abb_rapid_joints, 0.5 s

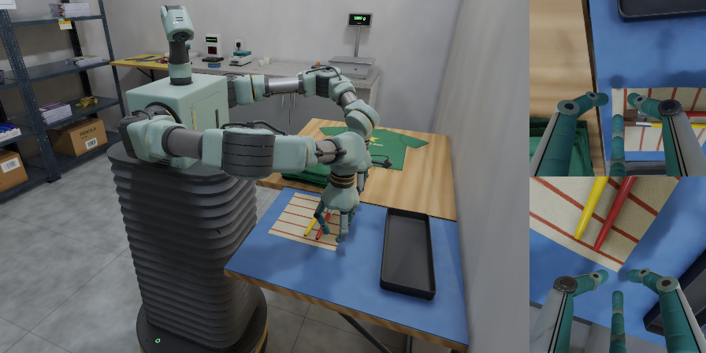R joints 101 22 -110 90 -106 89 -139, 532 -96 58, 0 0 -100, 100 -3 0, 32, tips 0 -24 147, 21 12 147, -21 12 147. L joints 98 27 -104 91 -112 95 -28, 538 131 59, 0 0 -100, 47 -88 0, 32, tips 0 24 147, 21 -12 147, -21 -12 147. Torso joints 303. Base. Camera 636 -854 628, -33 81 -48, 93 38 0
T_ROB_R: MoveAbsJ [101.3,22.0,-109.8,90.2,-105.9,88.9,-139.5], vmax, fine, tool0;
T_ROB_R: g_MoveTo 31.9;
T_ROB_R: Set_thumb [0.0,-24.0,146.9];
T_ROB_R: Set_index [20.8,12.2,146.7];
T_ROB_R: Set_middle [-20.6,12.0,146.6];
T_ROB_L: MoveAbsJ [97.5,27.4,-103.8,90.7,-112.2,95.0,-28.4], vmax, fine, tool0;
T_ROB_L: g_MoveTo 32.3;
T_ROB_L: Set_thumb [0.0,24.4,147.0];
T_ROB_L: Set_index [20.9,-11.8,146.6];
T_ROB_L: Set_middle [-20.8,-11.8,146.6];
Set_torso [303.2];
Set_base [0.0,0.0,0.0];

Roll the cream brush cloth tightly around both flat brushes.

T_ROB_R: MoveAbsJ [100.8,21.9,-109.9,90.2,-106.2,88.4,-139.1], vmax, fine, tool0;
T_ROB_R: g_MoveTo 32.0;
T_ROB_R: Set_thumb [0.0,-24.1,146.1];
T_ROB_R: Set_index [20.8,12.3,146.3];
T_ROB_R: Set_middle [-20.6,12.1,146.2];
T_ROB_L: MoveAbsJ [97.1,27.5,-103.8,90.8,-112.5,94.6,-28.1], vmax, fine, tool0;
T_ROB_L: g_MoveTo 32.5;
T_ROB_L: Set_thumb [0.0,24.8,146.1];
T_ROB_L: Set_index [21.2,-11.9,146.8];
T_ROB_L: Set_middle [-21.2,-11.9,146.8];
Set_base [0.0,-0.1,0.0];
